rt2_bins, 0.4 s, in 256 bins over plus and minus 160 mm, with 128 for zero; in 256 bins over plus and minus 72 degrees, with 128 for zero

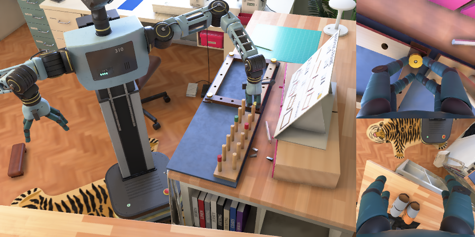R 401 -300 1218, 0 0 -100, 0 100 0, 112, tips 19 -66 131, 19 66 131, -19 66 131, -19 -66 131. L 339 545 968, 0 0 -100, 94 -34 0, 22, tips 19 19 131, 19 -19 131, -19 -8 127, -19 8 127. Base. Camera 1396 -96 2049, -70 19 -69, 34 94 -9

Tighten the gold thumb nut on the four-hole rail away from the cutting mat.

0 128 128 128 128 128 128 0 128 128 128 128 128 128 128 128 128 128 128 128 121 138 127 128 128 44 239 128 130 129 128 126 130 128 129 128 128 127 128 128 128 128
